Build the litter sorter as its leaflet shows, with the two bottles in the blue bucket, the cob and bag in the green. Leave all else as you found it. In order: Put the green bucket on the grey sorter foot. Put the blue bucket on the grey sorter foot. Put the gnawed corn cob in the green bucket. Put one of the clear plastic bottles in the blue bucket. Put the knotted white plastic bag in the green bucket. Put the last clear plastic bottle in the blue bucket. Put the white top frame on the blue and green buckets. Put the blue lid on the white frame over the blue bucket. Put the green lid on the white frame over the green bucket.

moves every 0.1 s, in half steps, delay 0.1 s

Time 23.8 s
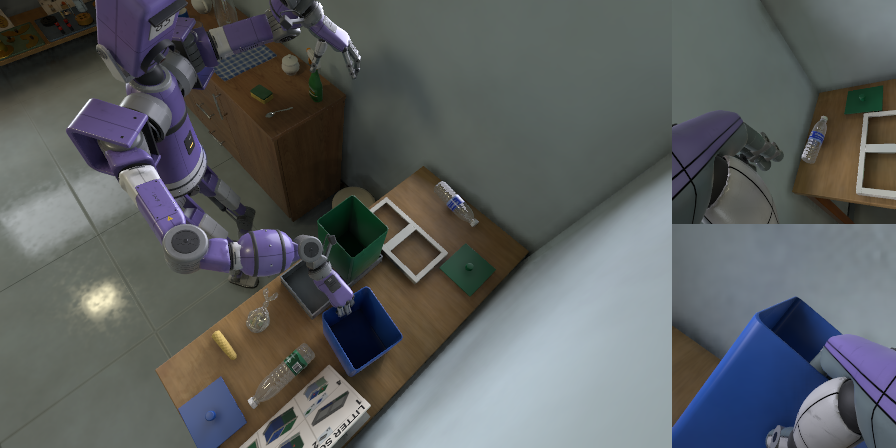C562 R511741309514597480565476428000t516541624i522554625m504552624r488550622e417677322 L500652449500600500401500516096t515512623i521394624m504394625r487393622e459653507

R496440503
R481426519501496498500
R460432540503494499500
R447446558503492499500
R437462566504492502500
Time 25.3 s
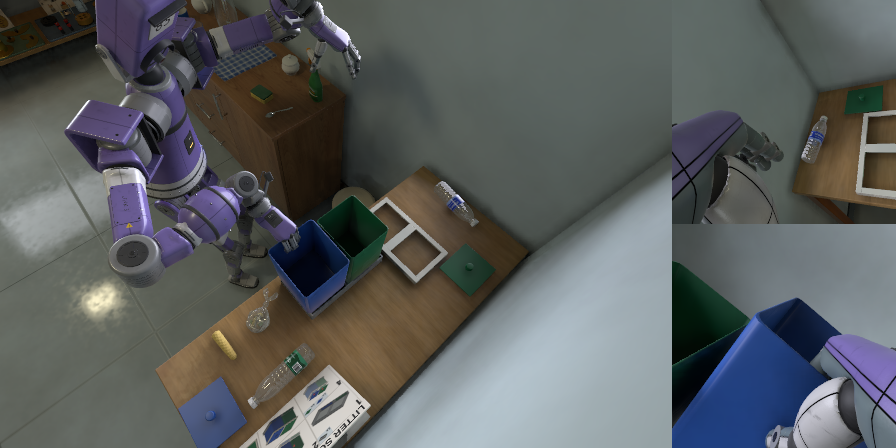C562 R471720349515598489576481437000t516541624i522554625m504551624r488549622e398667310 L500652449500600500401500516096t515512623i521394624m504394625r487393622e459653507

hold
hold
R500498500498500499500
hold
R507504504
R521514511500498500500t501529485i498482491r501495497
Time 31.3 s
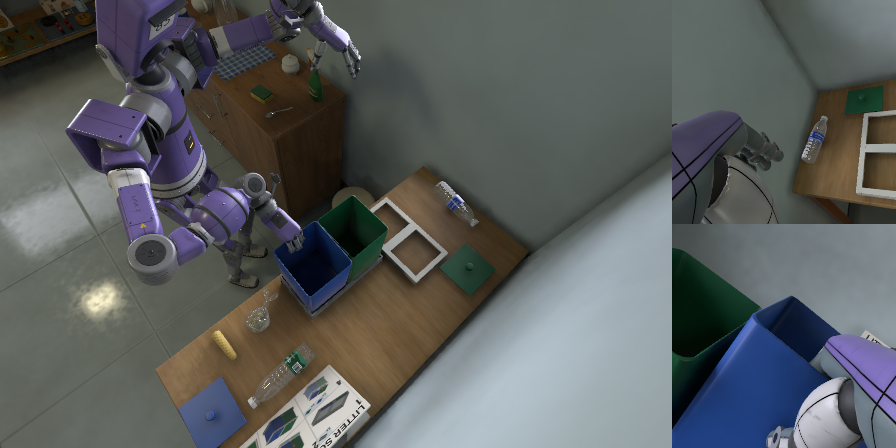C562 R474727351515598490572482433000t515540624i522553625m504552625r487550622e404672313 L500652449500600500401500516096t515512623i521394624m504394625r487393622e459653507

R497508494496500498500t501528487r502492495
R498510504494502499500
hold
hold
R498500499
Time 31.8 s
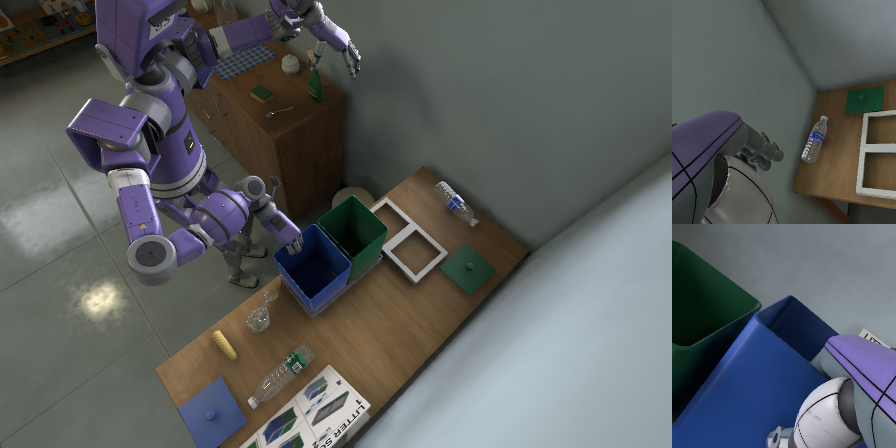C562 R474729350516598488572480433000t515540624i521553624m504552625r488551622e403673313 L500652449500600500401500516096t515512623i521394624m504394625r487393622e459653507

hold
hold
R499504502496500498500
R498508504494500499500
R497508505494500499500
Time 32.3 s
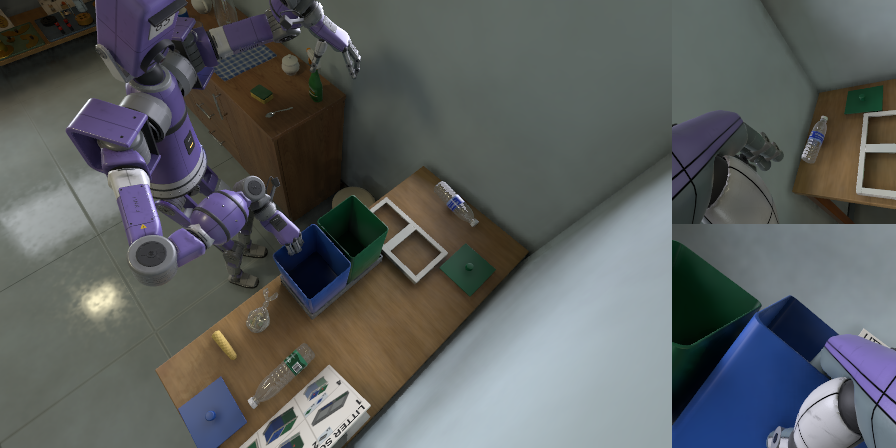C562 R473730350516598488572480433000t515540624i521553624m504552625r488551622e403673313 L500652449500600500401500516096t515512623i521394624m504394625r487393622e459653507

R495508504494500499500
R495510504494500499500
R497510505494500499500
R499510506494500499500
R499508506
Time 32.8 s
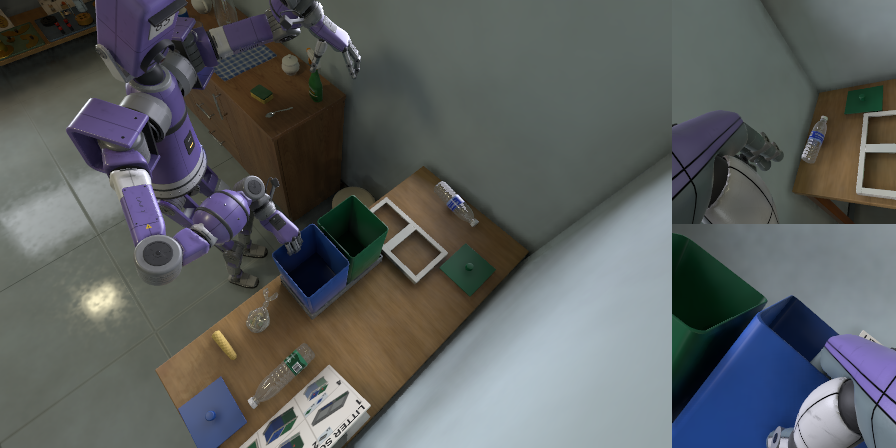C562 R473732352517597484572477434000t515540624i521553624m504552625r488550622e405675314 L500652449500600500401500516096t515512623i521394624m504394625r487393622e459653507

R499508506496502500500
R501508507
R501508507496500498500
R501508507495500497500
R500508509496500500500t502528487i499483492
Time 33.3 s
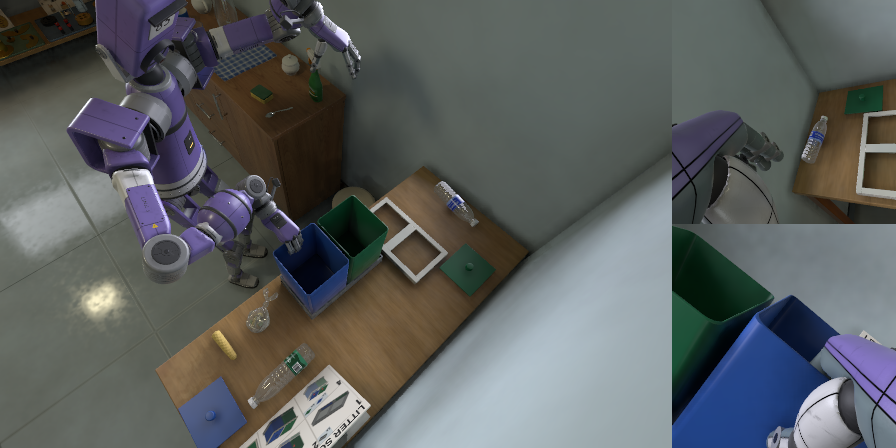C562 R473735353517597482571475435000t515540624i521553624m504552625r488551622e407677316 L500652449500600500401500516096t515512623i521394624m504394625r487393622e459653507

R500508509
R500508504
R499510502i503484493
R499510502
R499510502
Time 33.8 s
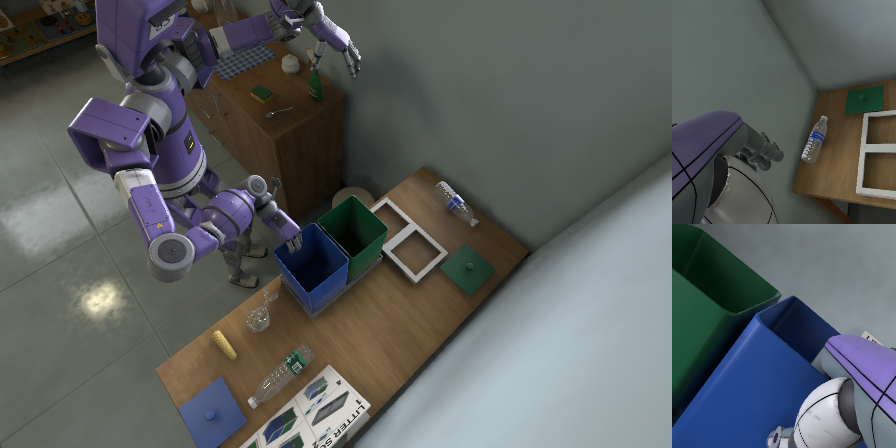C562 R473737355517597480572474435000t515540624i517553624m504552625r488550622e409679317 L500652449500600500401500516096t515512623i521394624m504394625r487393622e459653507

R500510500498502499500
R500510500
R497512501
R497512501
R500498500
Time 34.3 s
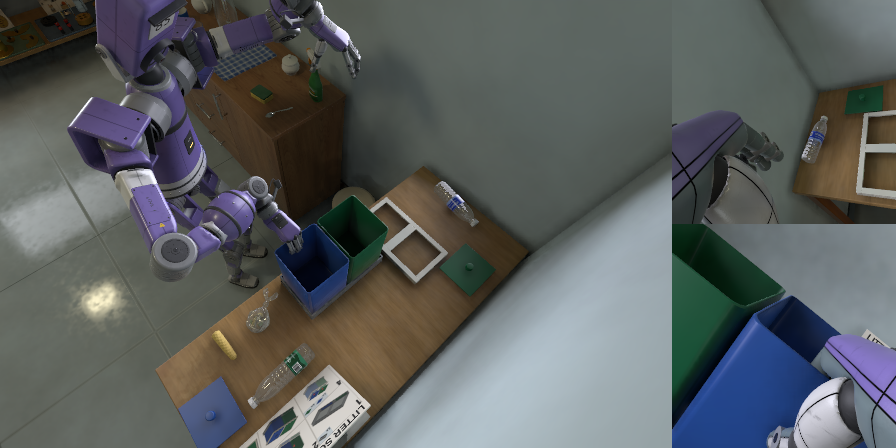C562 R473739355518596480571473435000t515540624i518553624m504552625r488551622e410680318 L500652449500600500401500516096t515512623i521394624m504394625r487393622e459653507

R499498497
hold
R498500499
hold
hold
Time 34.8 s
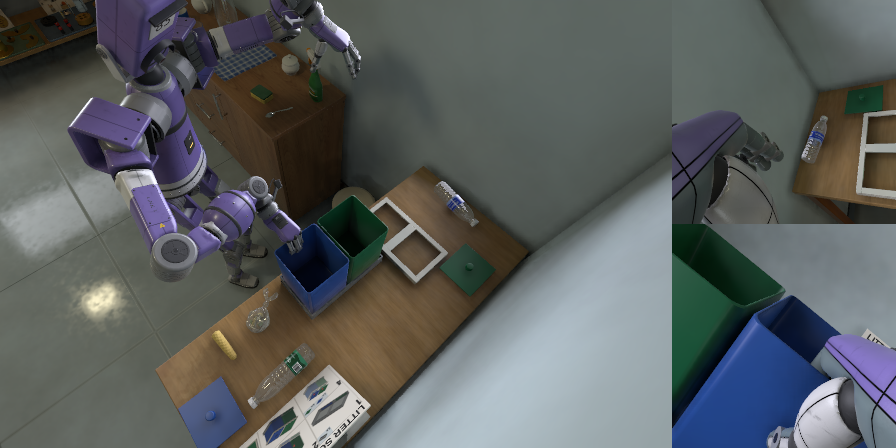C562 R473739355517596480571474435000t515540624i518553624m504552625r488551622e410680318 L500652449500600500401500516096t515512623i521394624m504394625r487393622e459653507

Rt501526488r501493496
R498502499500500500500t500513495i501492497m500496498r500496498
Rt500499500i500501500m500501500r501500500
Rr500501500
Rt500499500i500501500m500502500r500502500
Rt500498500i500502500m500502500r500502500
Rt500497500i499503500m500503500r500503500
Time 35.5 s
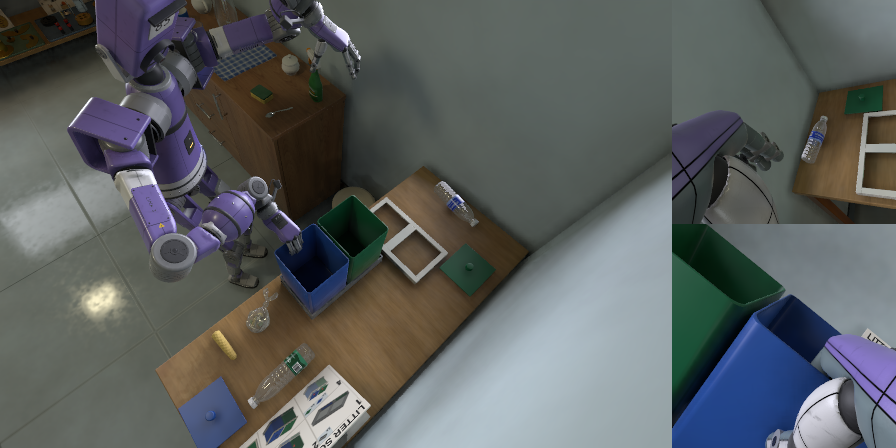C562 R473739355517597480571474435001t515538624i517555625m504554625r488553622e410680318 L500652449500600500401500516096t515512623i521394624m504394625r487393622e459653507

Rt500493500i501508500m500508500r500510500
Ri501509500r500508499
Ri503505500r500506500
Rt500499500i503500500
R500484500t500496500i502502500m500504500r500505500
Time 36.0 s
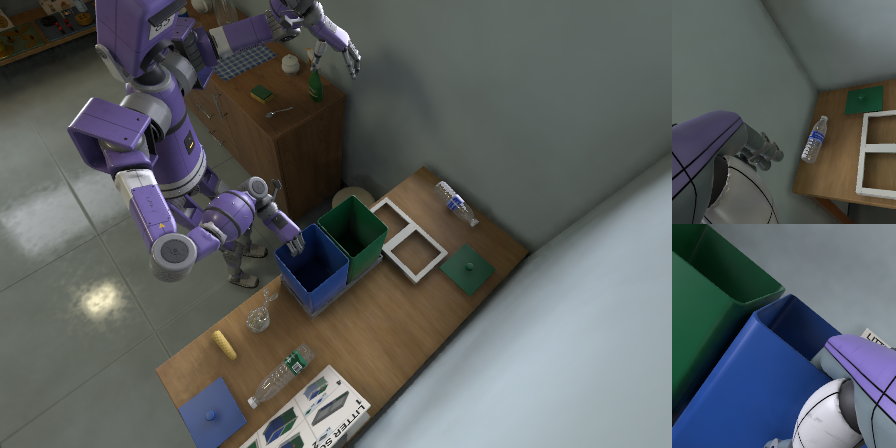C562 R473740355517596480571474435017t515531624i519564625m504562625r488562621e410680318 L500652449500600500401500516096t515512623i521394624m504394625r487393622e459653507

R500458500
R500438500
R498430499
R500430500
R500432500
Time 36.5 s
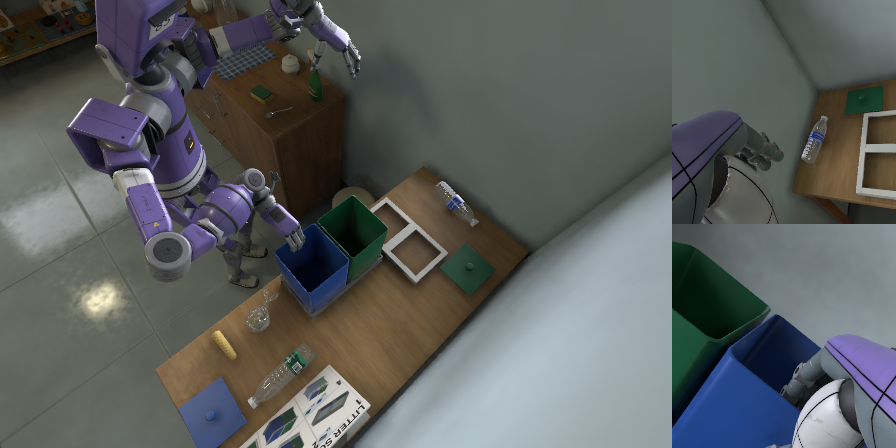C562 R473728355518596480571474435024t515527624i521566625m504566625r488567621e409675316 L500652449500600500401500516096t515512623i521394624m504394625r487393622e459653507

R500454500
R500480500
R501496498
hold
Rt500499500i500501500m500501500r500501500
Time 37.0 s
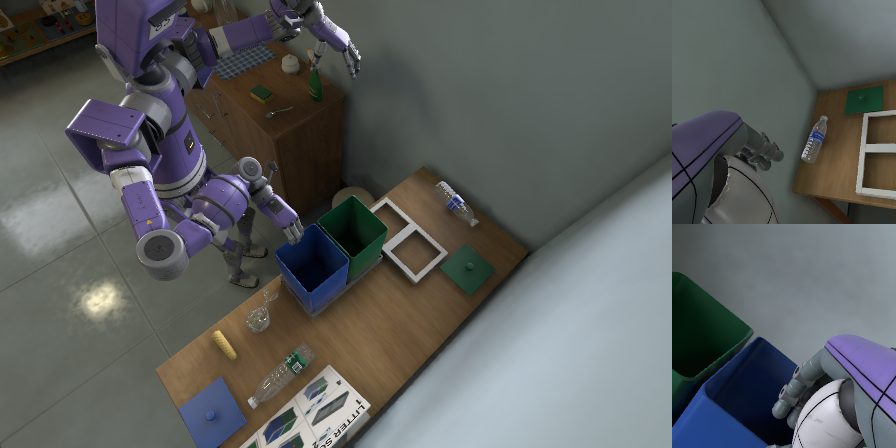C562 R473718355517596480571474435024t515527624i521566625m504566625r488567621e409671315 L500652449500600500401500516096t515512623i521394624m504394625r487393622e459653507

R488500484500508500500t500493500i500507500m500507500r500506500
R466498462502518501500t500488500i500512500m500512500r500511500
R450492441505528503500r500510500
R440486430505534503500
R437482426505536503500
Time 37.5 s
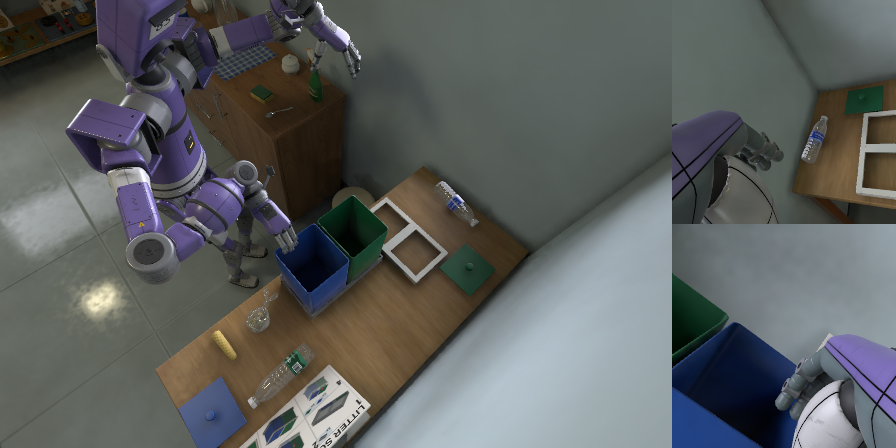C562 R466717348514597480563475426045t515517624i521577625m504577625r488577621e403670312 L500652449500600500401500516096t515512623i521394624m504394625r487393622e459653507

R437482428505536503500
R436482425505538503500
R436486425505538503500
R435492422505538503500
R435498422505536503500
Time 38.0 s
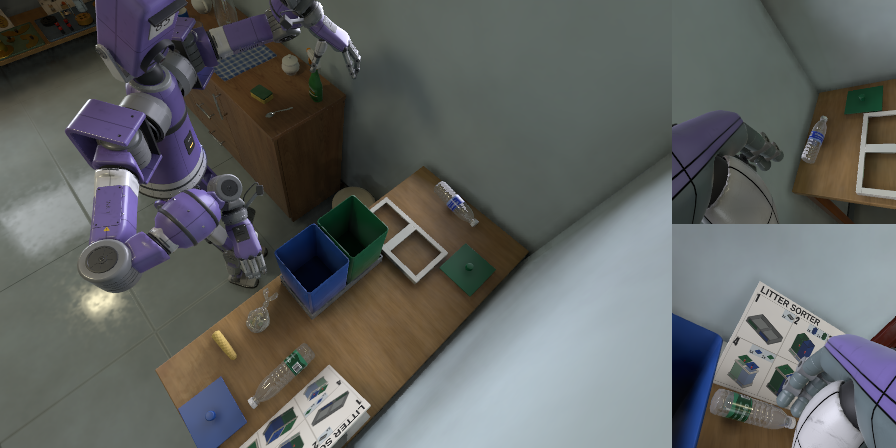C562 R449713328506598482535481408048t515515624i521578625m504578625r488579621e384666306 L500652449500600500401500516096t515512623i521394624m504394625r487393622e459653507

R435504422506536501500
R434514424506538501500
R438526429506536501500
R440536430504536500500
R444548434505536498500
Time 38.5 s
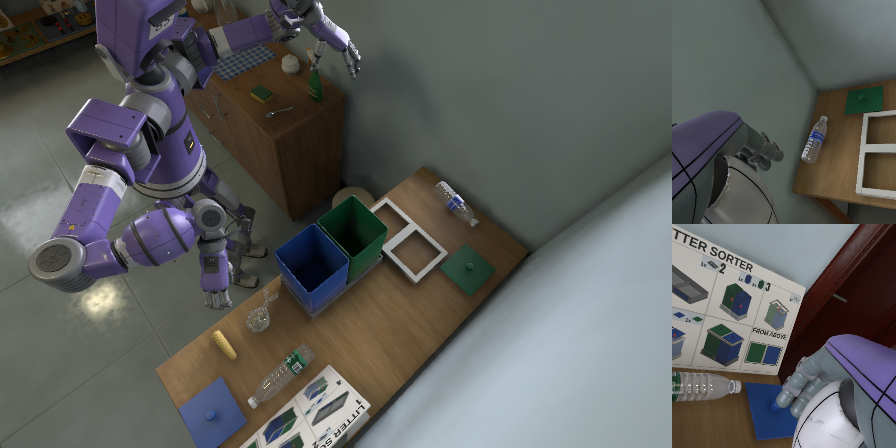C562 R432716307499599487503487401048t515515624i521578625m504578625r488579621e365662306 L500652449500600500401500516096t515512623i521394624m504394625r487393622e459653507

R449564439505538498500
R458574448505538498500
R465582459505536498500
R470588466505536498500
R478590473504536497500
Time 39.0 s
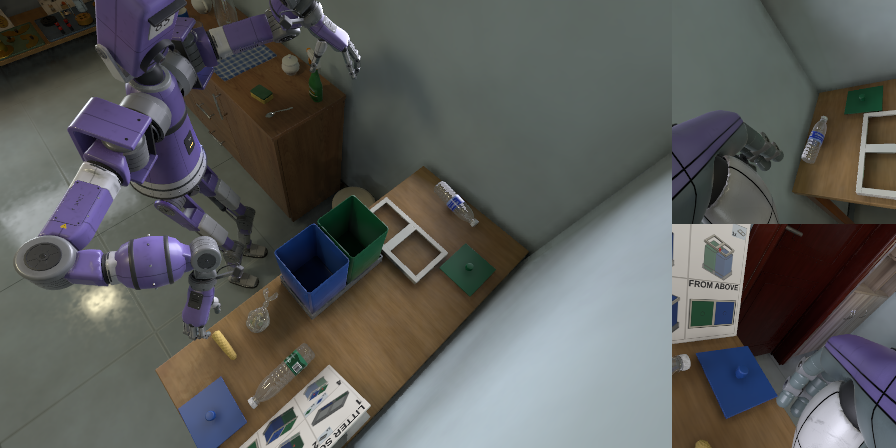C562 R419733292497600493468493405048t515515624i521578625m504578625r488579621e359662306 L500652449500600500401500516096t515512623i521394624m504394625r487393622e459653507

R484594480505536496500
R488598484505536496500
R492598489505536496500
R495600493505536496500e560534502
R496574498502526496500
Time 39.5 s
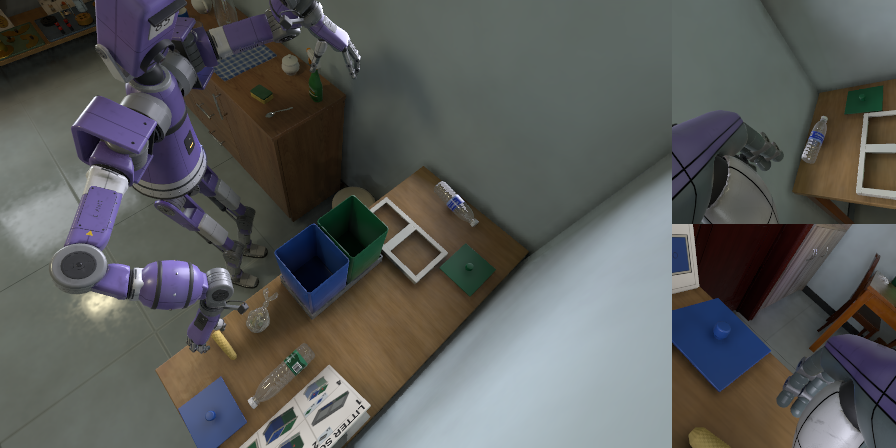C562 R415759287499600499438498421048t515515624i521578625m504578625r488579621e370669306 L500652449500600500401500516096t515512623i521394624m504394625r487393622e459653507

R501530498
R497506501500502500500
hold
R500500500
R500514500
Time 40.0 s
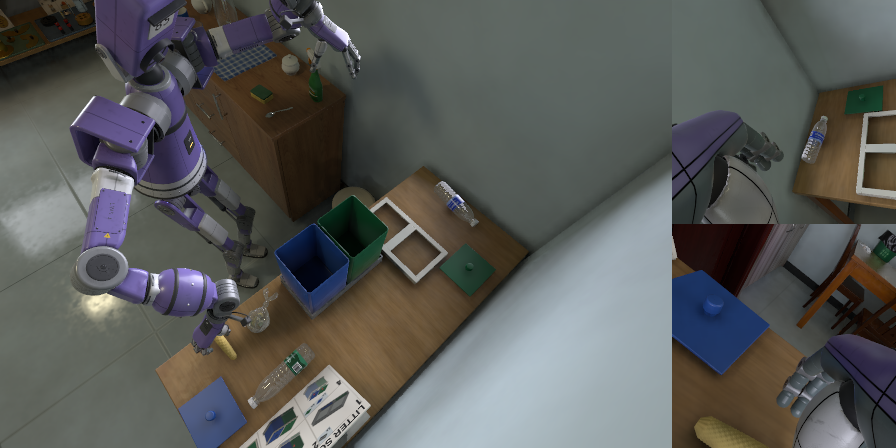C562 R415769287500600500429500429048t515515624i521578625m504578625r488579621e376672306 L500652449500600500401500516096t515512623i521394624m504394625r487393622e459653508

R501538498
R499554497500498500500
R500556500t500501500
R500550500t500505500i500496500m500495500r500495500
R500542500500500500500
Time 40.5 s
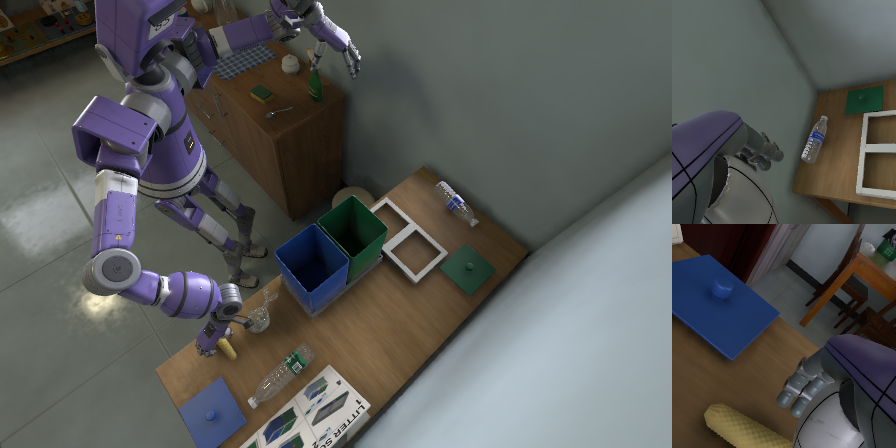C562 R415779286500600500430500429048t515515624i521578625m504578625r488579621e381677307 L500652449500600500401500516096t515512623i521394624m504394625r487393622e459653508

R500528500t500505500i500496500m500495500r500495500
Ri500496500m500497500r500497500
Ri500499500m500499500
Rt501507499i500497500m500498500r500496500
Rt500504500i500497500m500495500r500495500
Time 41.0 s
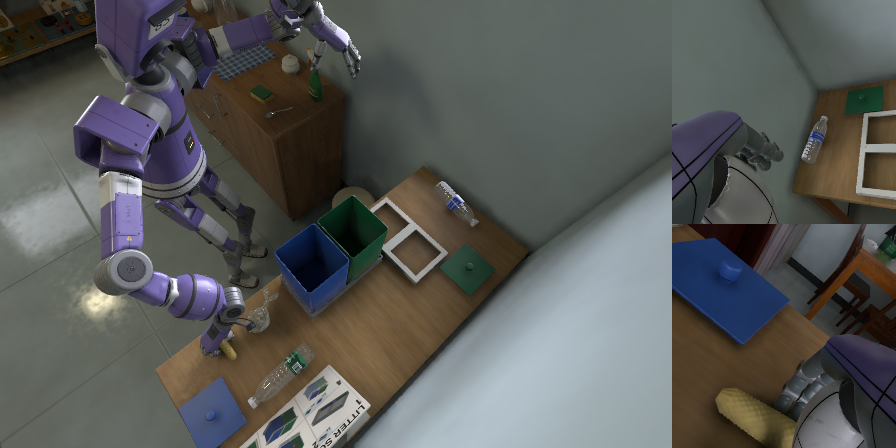C562 R415785286500600500430500429036t515521624i521572625m504572625r488572621e384680309 L500652449500600500401500516096t515512623i521394624m504394625r487393622e459653508

Rt500503500r500495500
Rt500502500i500497500m500495500r500495500
Rt500503500i500497500m500495500r500495500
Rm500495500r500495500
Rt500498500i500497500m501500500r500495500
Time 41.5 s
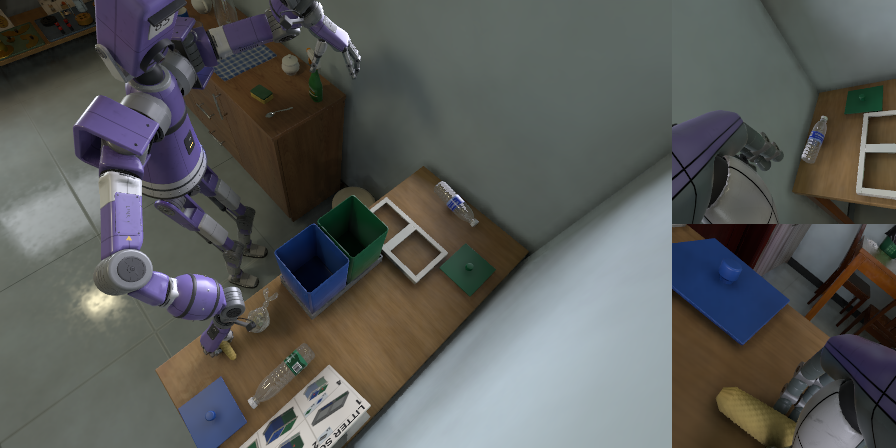C562 R415785286500600500430500429025t515527624i521568625m504565625r488565622e384680309 L500652449500600500401500516096t515512623i521394624m504394625r487393622e459653508

Ri500497501m500501500r499500500
Ri500497501r500501500
Ri500496500
Ri500493500
Rt500504500i500497499m500499500r500499500
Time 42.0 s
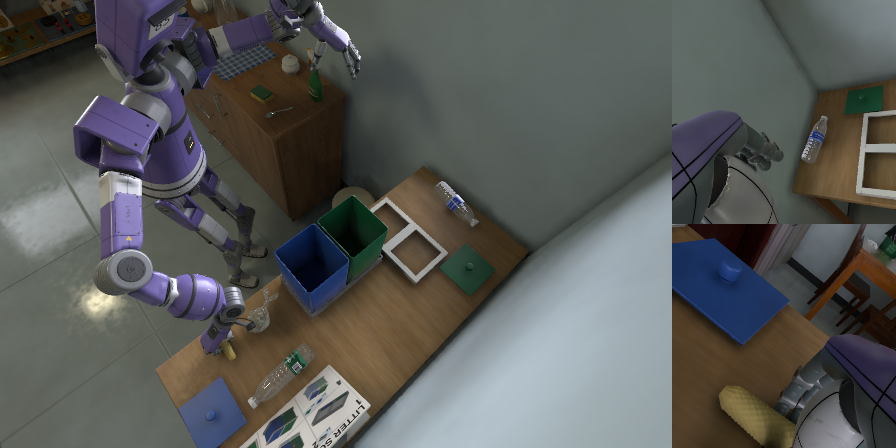C562 R415785286500600500430500429025t515524624i521564626m504565625r488563622e384680309 L500652449500600500401500516096t515512623i521394624m504394625r487393622e459653507

Rt500510498i500496498m500497499
Rt501516496i500494497m500496498r500498499
Ri500492498r500498499
Ri500490497m500497499
hold
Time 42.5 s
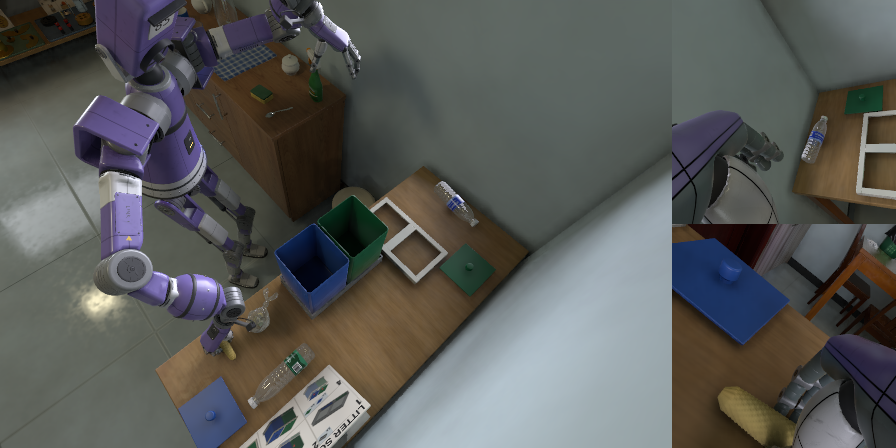C562 R415785286500600500430500429021t515527624i521563625m504563624r488562621e384680309 L500652449500600500401500516096t515512623i521394624m504394625r487393622e459653508

Ri499490497
Rt501513497
hold
R500480500
R502446501500498500500
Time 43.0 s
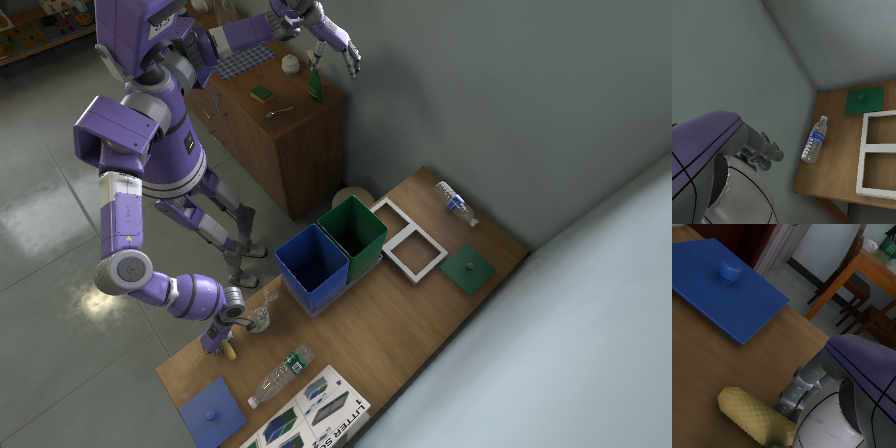C562 R415785286500600500430500429021t515527624i521563625m504563625r488562621e384680309 L500652449500600500401500516096t515512623i521394624m504394625r487393622e459653508

R504416502501490498500
R506400506504480497500
R512392511506474497500
R521390516506470497500
R529396522506470497500
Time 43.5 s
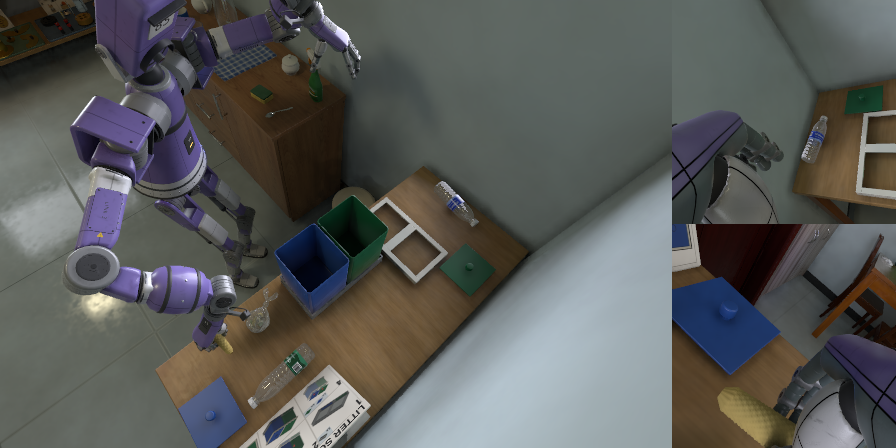C562 R416763288502600503440503420021t515527624i521563625m504563625r488562621e371669306 L500652449500600500401500516096t515512623i521394624m504394625r487393622e459653507

R539400530506472497500
R547404539506472497500
R553412544505470498500
R560418548505470498500
R567426554507470499500
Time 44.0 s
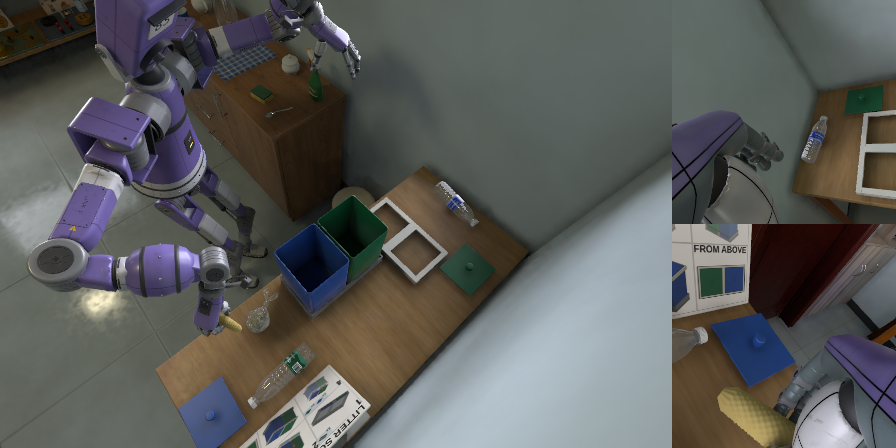C562 R427737297503600508463509407021t515527624i521563625m504563625r488562621e364663306 L500652449500600500401500516096t515512623i521394624m504394625r487393622e459653507

R569434557507472499500
R574440562508472498500
R577448564508470498500e565496501
R581452566507470499500
R579456565506472501500
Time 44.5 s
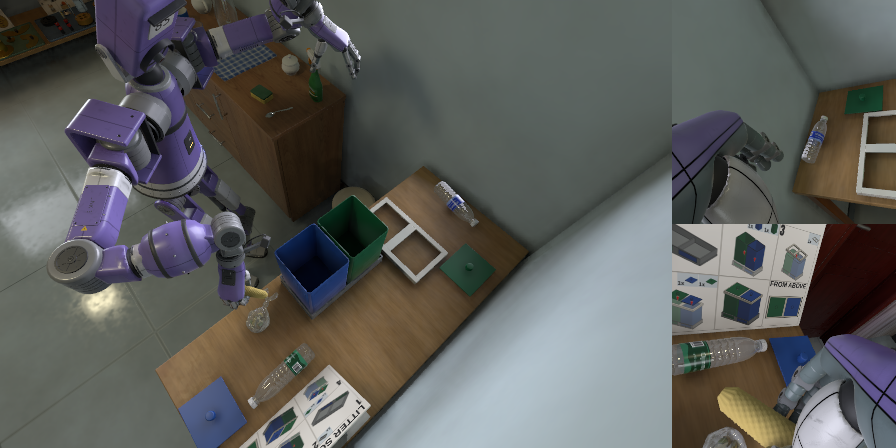C562 R446719313502599515490516402021t515527624i521563625m504563625r488562621e376663305 L500652449500600500401500516096t515512623i521394624m504394625r487393622e459653507

R580462567507472499500
R585468570507470499500
R587472571509470500500
R587476571508472502500
R583480569506472501500
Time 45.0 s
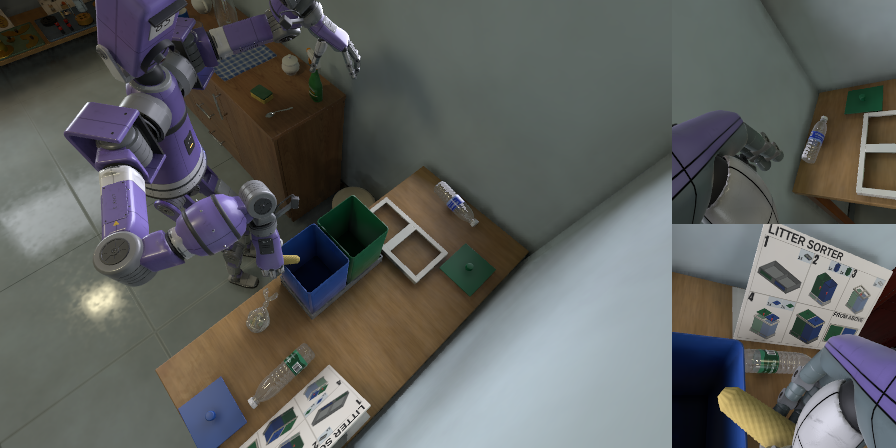C562 R467709332496598521516522404021t515527624i521563625m504563625r488562621e399662310 L500652449500600500401500516096t515512623i521394624m504394625r487393622e459653507

R585484570507470499500
R587490571507470499500
R589494572506472501500
R589498575505472503500
R586504573506472501500
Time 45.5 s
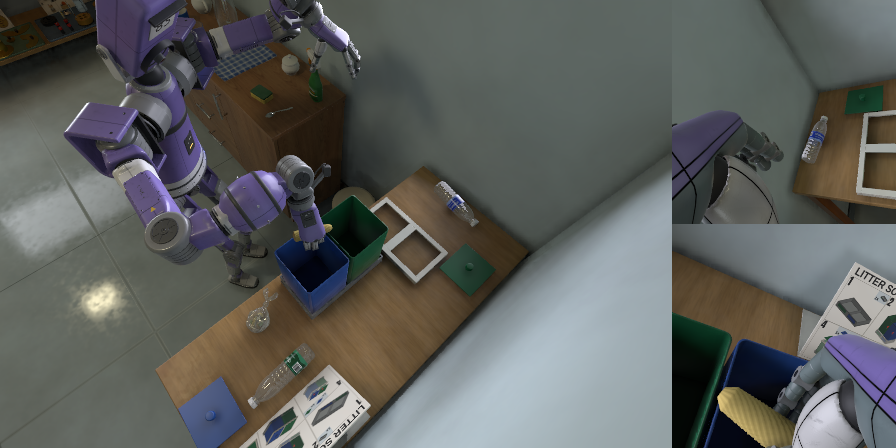C562 R490706351487596525541528413021t515527624i521563625m504563625r488562621e421661323 L500652449500600500401500516096t515512623i521394624m504394625r487393622e459653507

R588510574506470501500
R577522564505474503500
R566534555504476502500
R543532534503484499500
R518516512501492498500
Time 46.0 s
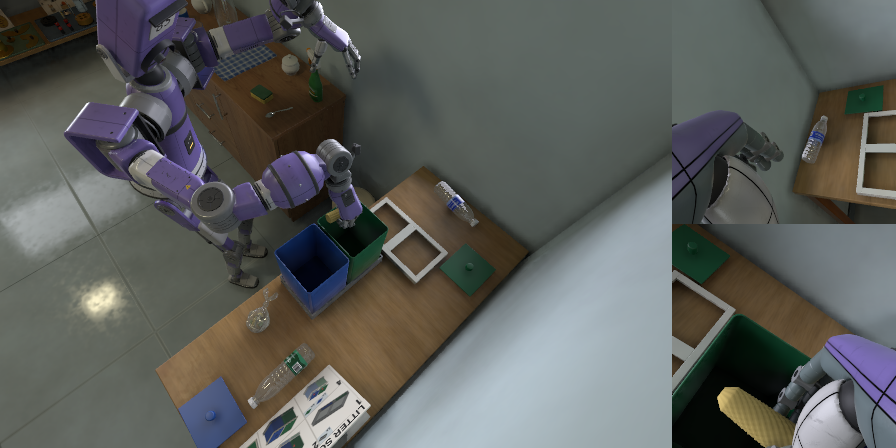C562 R510710370477594526560534428021t515527624i521563625m504563625r488562621e438662342 L500652449500600500401500516096t515512623i521394624m504394625r487393622e459653507

R503504499
hold
hold
hold
R500530500
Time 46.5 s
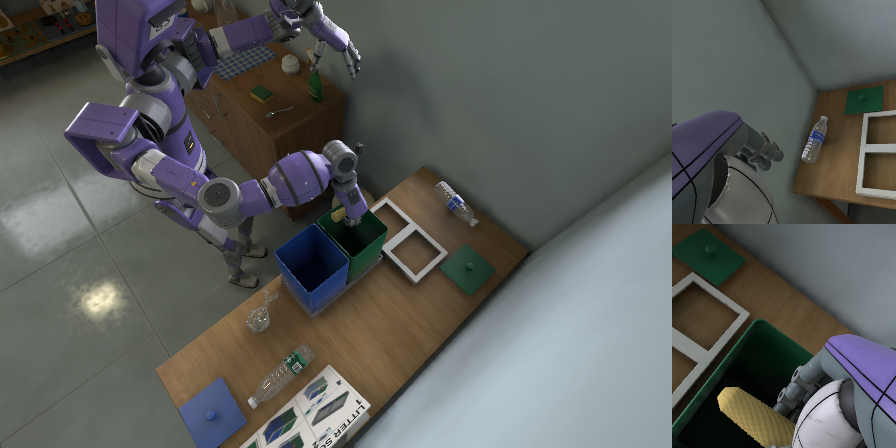C562 R513712371477594525563534430021t515527624i521563625m504563625r488562621e439663345 L500652449500600500401500516096t515512623i521394624m504394625r487393622e459653507

R500562500
R500582500
R500586500
R500590500
R500588500
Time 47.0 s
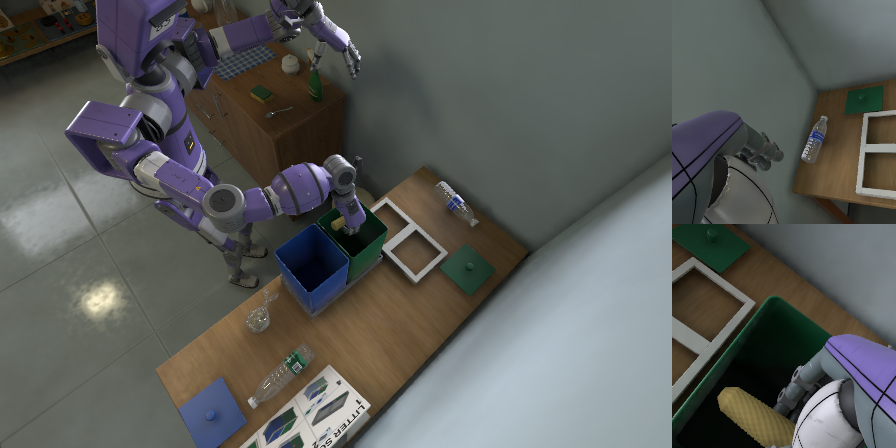C562 R513727371477594525562534430021t515527624i521563625m504563625r488562621e439670345 L500652449500600500401500516096t515512623i521394624m504394625r487393622e459653507

R500586500501502498500t502514496r500499500
R500586500
R500574500
R500560500
R497552501
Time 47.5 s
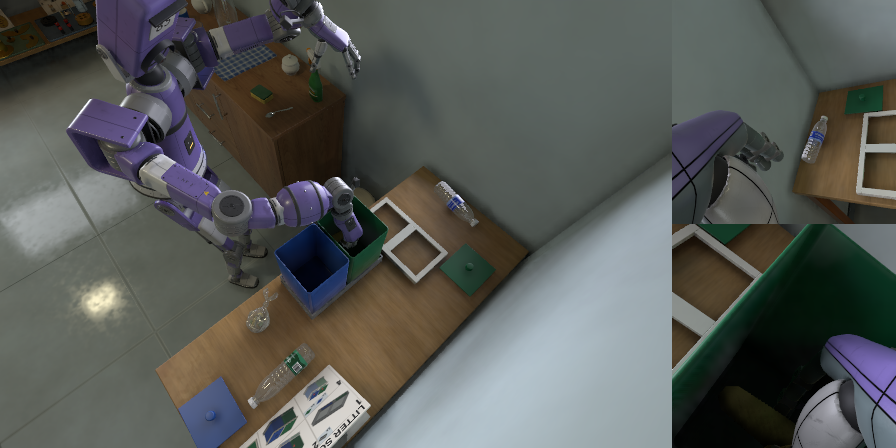C562 R513750371477594526562534429021t516527624i521563626m504563625r487562621e439681349 L500652449500600500401500516096t515512623i521394624m504394625r487393622e459653507

R500540500500500500500
R500522500
R500508500
hold
hold
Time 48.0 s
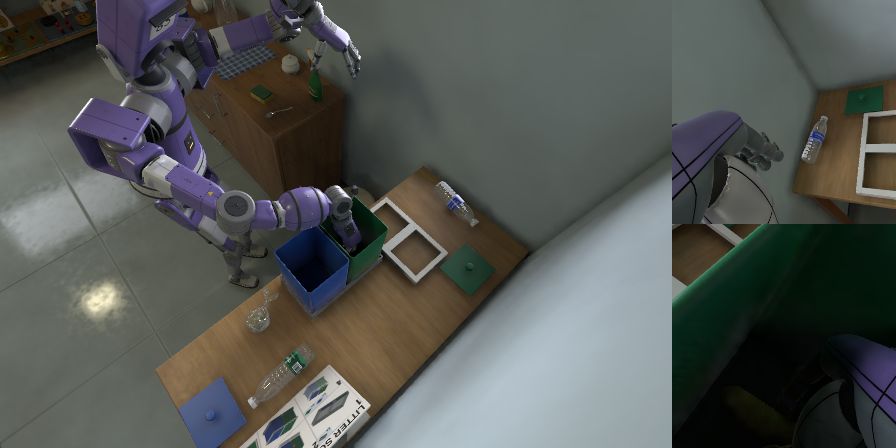C562 R513759372477594526562535430021t516527624i521563626m504563625r487562621e439685351 L500652449500600500401500516096t515512623i521394624m504394625r487393622e459653507

Rt501510498i500493498m501498500 L480500525498506490500e479500548
Rt500503499i500497499m500499500 L459500551496512478500e453498597
Rt500499500i500501500m500501500r500501500 L446498571493516471500e431506622
Rt500499500i500501500r500502500 L441502577490520472500e416524619
Rt500499500i500502500m500502500r500503500 L443502578490520472500e402536616
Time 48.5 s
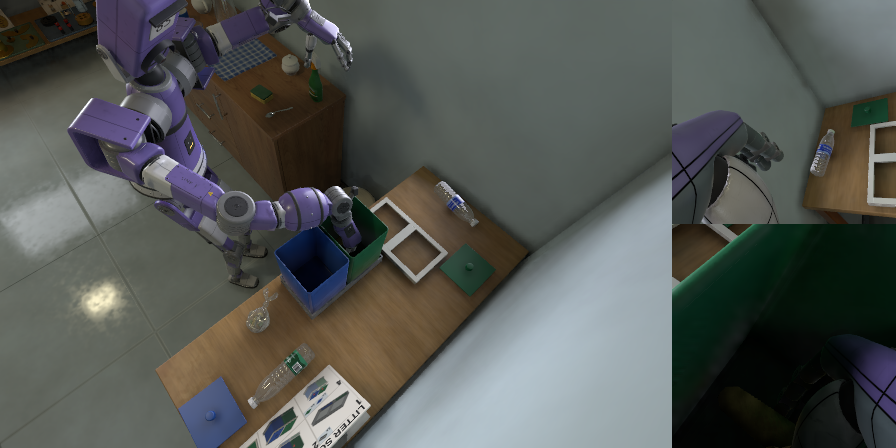C562 R513759371477594526562535430023t515526624i521564626m504563625r487562622e439685351 L494652458514599497404514523096t515512623i521394624m504394625r487393622e451654524

R500496500t500501500i499500500m500500499r500501500 L446502576490518472500e382532611
R500474500t500497500i500503500m500503500r500503500 L449504570489518474500e362524601
R503442499t500491500i500511500m500510500r500510500 L453500563490516476500
R500434500t500489501i500513500m500513501r500511500 L471500537494510486500
R500434500t500493500r500511500 L489500512
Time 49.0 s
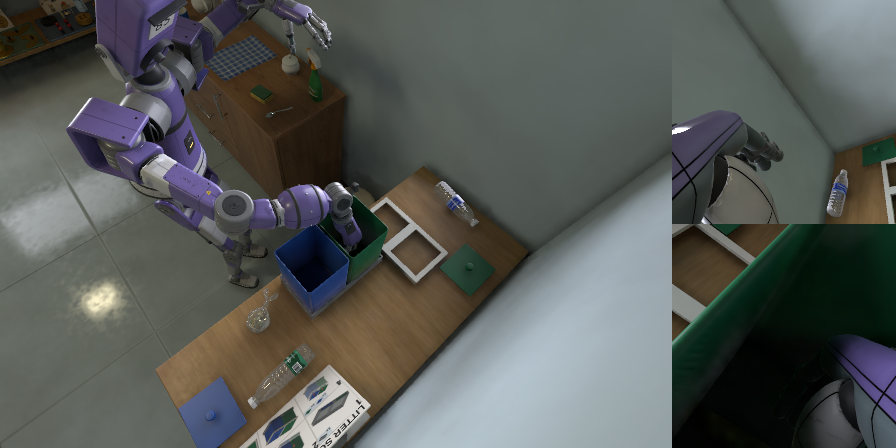C562 R513753372478594526562534429032t515522624i521569626m504569625r487568622e439682350 L480652476537591484416540536096t515512623i521394624m504394625r487393622e417660551

R501434498r500506500
R503436499
R500432500
R499428502
R499418502
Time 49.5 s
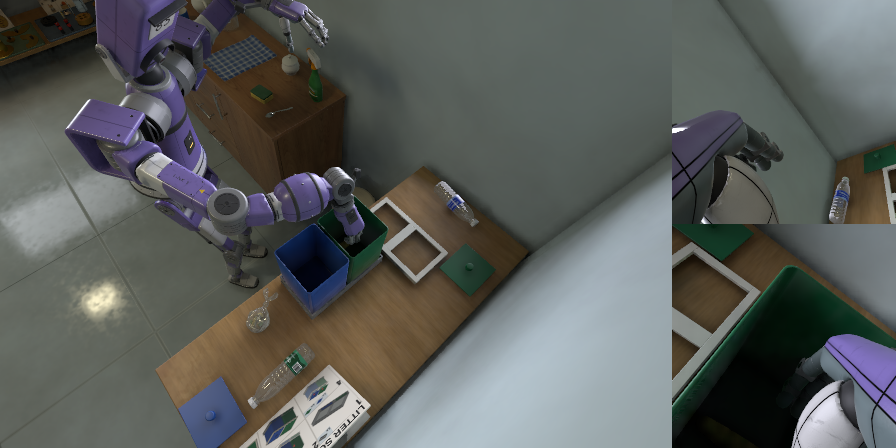C562 R513735371478594526562534429048t515515624i521579626m504578625r487579622e439673346 L479652478539590483418543537096t515512623i521394624m504394625r487393622e411658553

R500406500
R501400498
R500400500
R500410500499498502500
R500424500
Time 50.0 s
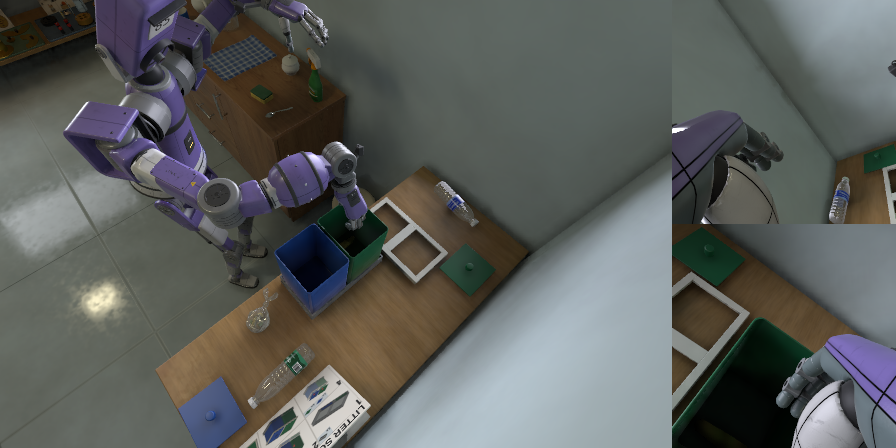C562 R513710371478594526562534429048t515515624i521579626m504578625r487579622e439661344 L479652478539590483417543537096t515512623i521394624m504394625r487393622e411658553

R500454500
hold
hold
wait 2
Rt500497501i500504501m500496498r500499500
Rt499489502i498513501m501480487r500485494
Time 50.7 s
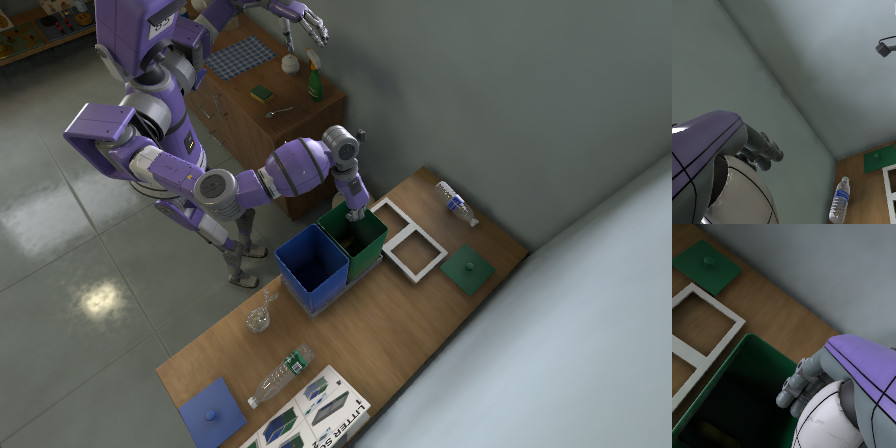C562 R513700372477594525562534430048t515515624i521579626m504578625r487579622e440656346 L479652478539591483417543537096t515512623i521394624m504394625r487393622e411658553

R500500500t500480501i496520500m501472472r501467477
Rt500478498i495518498m502474459r502466458
Rt500485497i498513497m500488468r505480457
Ri498507498m501495481
Rt500497499m501498493
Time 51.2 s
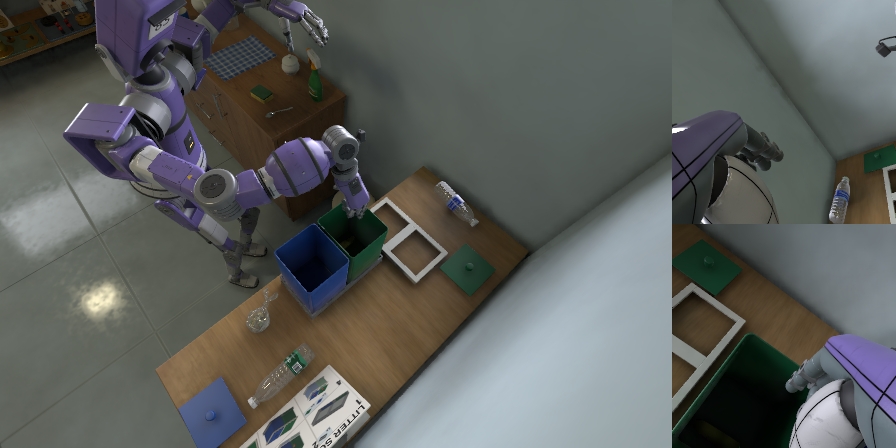C562 R513700372477594525562534430068t515491624i516602625m505545583r490540579e440656346 L479652478539590483417543537096t515512623i521394624m504394625r487393622e411658553

Rm501499496r500500495
Rr500501496
B500498499
B501494496
B502490493
